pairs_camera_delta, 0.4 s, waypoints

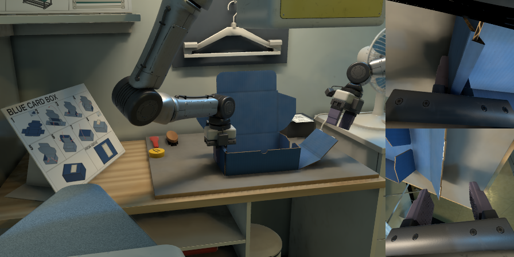R 493 -18 1215, -34 93 14, 81 21 55, 60. L 90 95 1191, 2 96 29, 99 -6 15, 9. Base. Camera 479, -2 -96 -28

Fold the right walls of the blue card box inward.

R: position x=+20 y=+64 z=+33 rotation rx=-4.9 ry=+16.5 rz=+10.3 | L: position x=+2 y=+3 z=+0 rotation rx=-0.1 ry=+0.1 rz=+0.1 grip=-9 | base forward=+0 left=+0 turn_left=+0.0
